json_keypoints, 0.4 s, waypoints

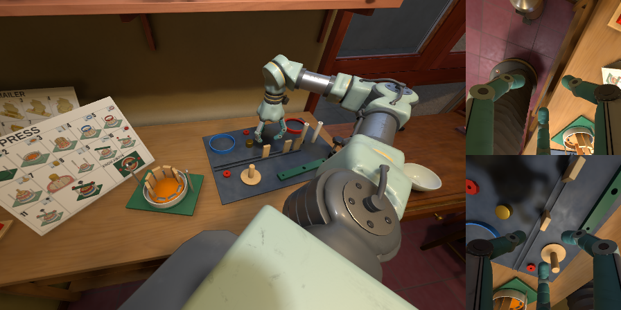R 323 -548 148, 0 1 -100, -83 56 0, 58, tips 0 -37 147, 32 19 146, -32 19 146. L 472 294 219, 0 0 -100, 98 18 0, 60, tips 0 38 147, 33 -19 147, -33 -19 146. Base. Head -49 46. Camera 76 -62 585, 45 -52 -72, -76 -65 0
{"right": {"points": [322.5, -548.6, 268.5, 355.2, -569.5, 148.4, 290.5, -525.8, 148.6], "thumb": [0.0, -36.9, 146.6], "index": [32.1, 19.0, 146.2], "middle": [-32.0, 18.5, 146.4]}, "left": {"points": [471.5, 293.2, 339.0, 511.3, 300.9, 219.1, 432.3, 286.3, 218.8], "thumb": [0.0, 38.2, 146.8], "index": [33.5, -19.2, 146.9], "middle": [-32.9, -18.6, 146.4]}, "base": [0.0, 0.0, 0.000], "head": [-0.857, 0.802]}

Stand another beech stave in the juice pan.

{"right": {"points": [315.1, -563.8, 235.6, 348.0, -583.5, 115.3, 281.4, -542.8, 115.8], "thumb": [0.0, -37.5, 146.5], "index": [31.6, 18.6, 146.1], "middle": [-32.2, 18.6, 146.3]}, "left": {"points": [472.3, 293.3, 338.5, 512.0, 301.0, 218.6, 433.0, 286.4, 218.4], "thumb": [0.0, 38.6, 146.9], "index": [33.3, -19.2, 147.0], "middle": [-33.0, -18.8, 146.3]}, "base": [0.1, 0.1, 0.000]}
